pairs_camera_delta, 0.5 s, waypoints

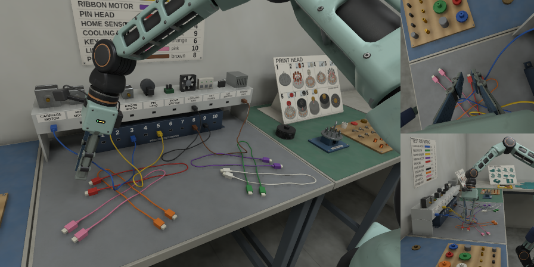R -291 84 583, -40 87 30, -42 -46 78, 25. Base. Camera 1263, 6 -87 -49

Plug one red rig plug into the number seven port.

position x=+17 y=+49 z=+38 rotation rx=+0.3 ry=+0.2 rz=-0.3 | base forward=+0 left=+0 turn_left=+0.0
